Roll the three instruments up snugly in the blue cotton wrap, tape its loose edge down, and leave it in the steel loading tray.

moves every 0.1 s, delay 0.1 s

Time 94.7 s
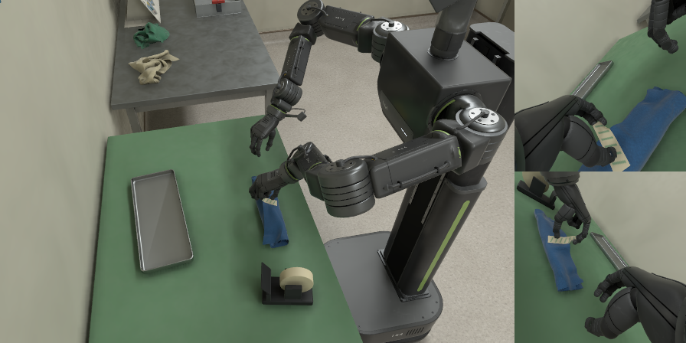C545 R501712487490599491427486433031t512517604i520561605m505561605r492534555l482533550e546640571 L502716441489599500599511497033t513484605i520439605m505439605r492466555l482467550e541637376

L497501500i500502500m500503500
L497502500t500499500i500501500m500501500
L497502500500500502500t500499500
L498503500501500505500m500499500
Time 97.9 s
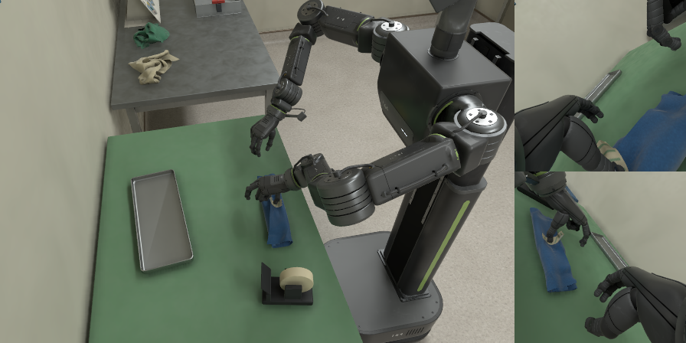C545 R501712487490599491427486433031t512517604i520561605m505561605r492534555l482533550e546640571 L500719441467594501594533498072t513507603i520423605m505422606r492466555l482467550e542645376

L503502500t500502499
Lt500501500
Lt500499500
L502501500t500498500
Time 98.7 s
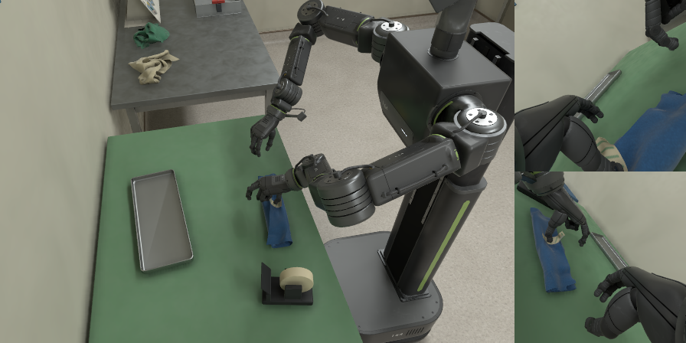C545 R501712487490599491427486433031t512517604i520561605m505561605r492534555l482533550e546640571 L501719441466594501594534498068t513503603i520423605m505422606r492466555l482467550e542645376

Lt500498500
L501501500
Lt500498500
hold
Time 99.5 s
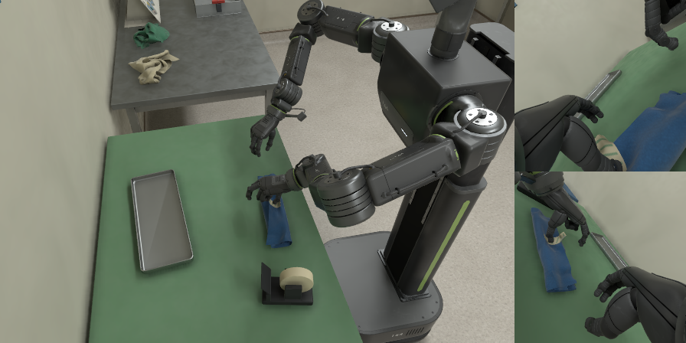C545 R501712487490599491427486433031t512517604i520561605m505561605r492534555l482533550e546640571 L501719441466594501594534498065t512500604i520423605m505422606r492466555l482467550e542645376

L499495500499500493500
L499492500499500490500
L499490500500500490500t500501501
L501493500500500493500
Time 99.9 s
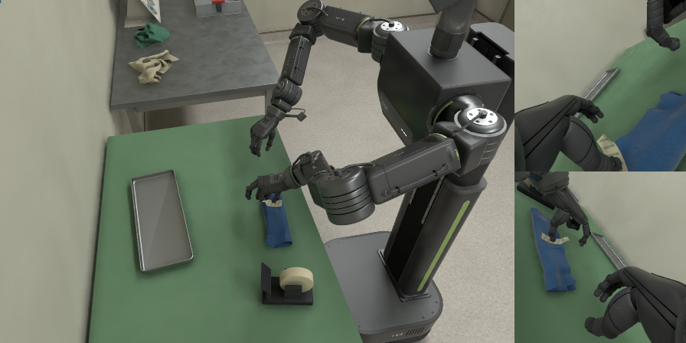C545 R501712487490599491427486433031t512517604i520561605m505561605r492534555l482533550e546640571 L501717441474597500597526497062t513497604i520423605m505422606r492466555l482467550e542642376

L501496500500500496500
L501500500
hold
hold
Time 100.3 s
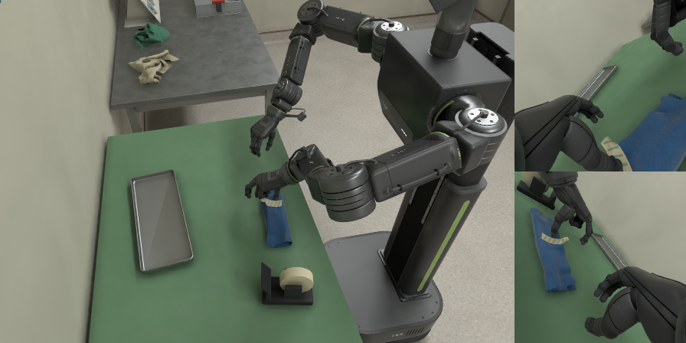C545 R501712487490599491427486433031t512517604i520561605m505561605r492534555l482533550e546640571 L501716441479598500598521497064t513499605i520423605m505422606r492466555l482467550e542640375

L504499499500500498500t500499500i500502500m500502500
L506497499500500495500t500494500i500507500m500508500
L508496499500500492500t500489500i500511500m500512500
L508496499500500492500t500490500i500511500m500512500e499487500
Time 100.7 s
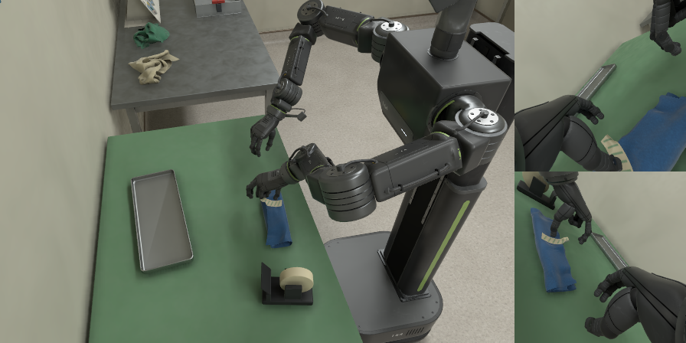C545 R501712487490599491427486433031t512517604i520561605m505561605r492534555l482533550e546640571 L502715441484599500599516498051t513493605i520429606m505430606r492466555l482467550e542639375

L508497500499500492500t500491500i500505500m500505500e499489500
L509497500499500492500t500497500i500504500m500503500e499489500
L508498500500500493500t500497500
L508500499500500494500i500503499m500503499
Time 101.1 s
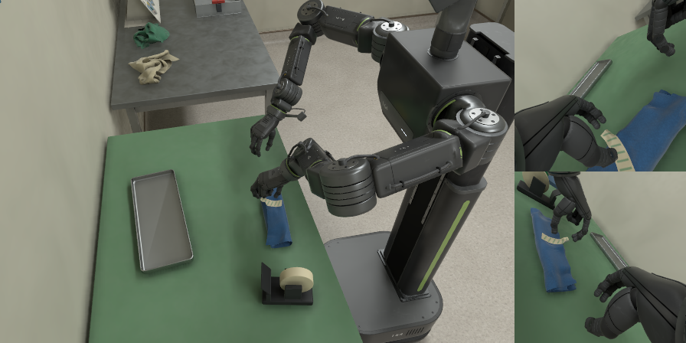C545 R501712487490599491427486433031t512517604i520561605m505561605r492534555l482533550e546640571 L505714441493600500600507497037t513486605i520436606m505436606r492466555l482467550e541635375

L508502499500500495500t500493499i499505500m500505499r500500498l500499498
L508503499500500495500t500499500i500499500m500500499r500500501l500499500
L506507500i500498500m500498500r500500501l500500501
L504510500500500498500r500500501l500500501
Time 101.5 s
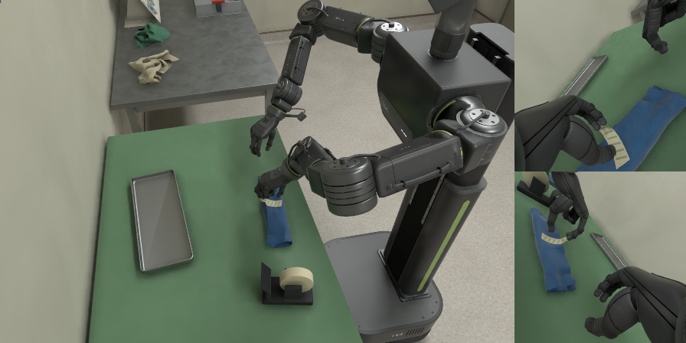C545 R501712487490599491427486433031t512517604i520561605m505561605r492534555l482533550e546640571 L508715441499600500600501497033t513483605i520437605m505438605r492466556l482467550e542635374

L502513500
L501513500
L501513500
L501512499
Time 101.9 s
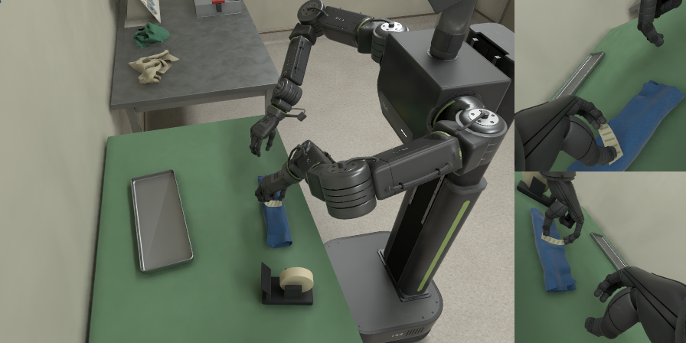C545 R501712487490599491427486433031t512517604i520561605m505561605r492534555l482533550e546641571 L508719441500600500600500497035t513484605i520437605m505437605r492466556l482467550e541638375

hold
hold
L501502500
hold
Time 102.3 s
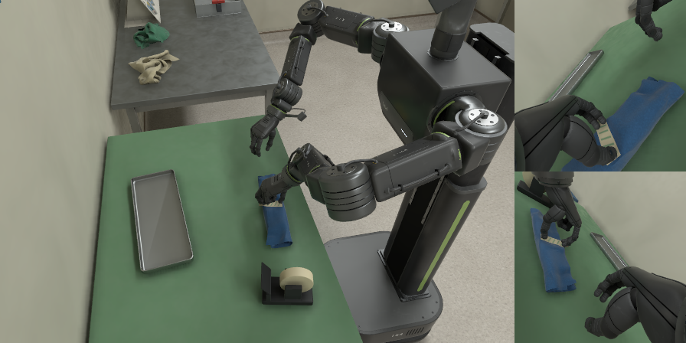C545 R501712487490599491427486433031t512517604i520561605m505561605r492534555l482533550e546640571 L508721441500600500600500497035t513484605i520437605m505437605r492466556l482467550e542640375

Lt500500499
hold
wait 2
L502502500
L504502500
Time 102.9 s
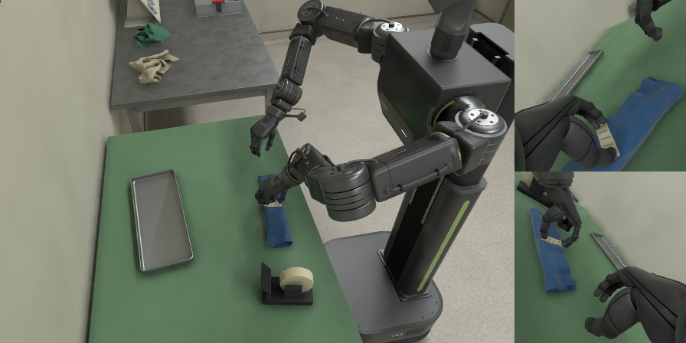C545 R501712487490599491427486433031t512517604i520561605m505561605r492534555l482533550e546641571 L508721441500600500600500497036t513485604i520437605m505437605r492466556l482467550e542640375

L505502500
L507502500t500500501e499499503
L507502500
L508502501
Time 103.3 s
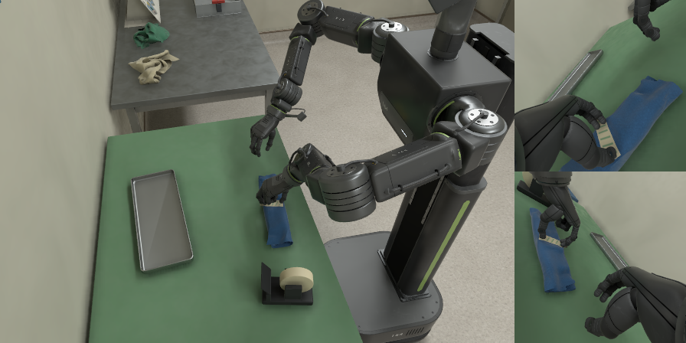C545 R501712487490599491427486433031t512517604i520561605m505561605r492534555l482533550e546640571 L509721441500600500600500497035t513484604i520437605m505437605r492466556l482467550e541639375

L508502501
L508502501
L508500500m500500501
L507498500
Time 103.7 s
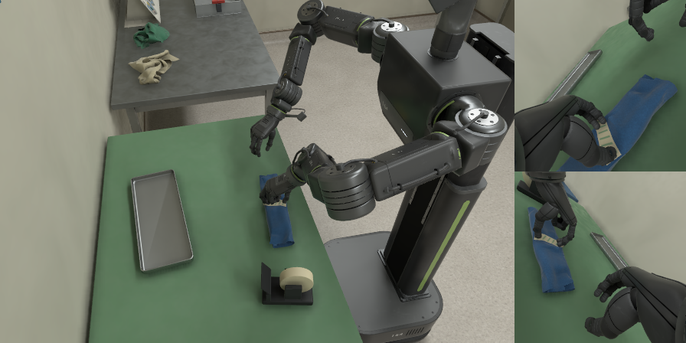C545 R501712487490599491427486433031t512517604i520561605m505561605r492534555l482533550e546640571 L512721442500600500600500497035t513484605i520437605m505437605r492466556l482467550e541640375

L504494500
L501491500
L500492500
hold
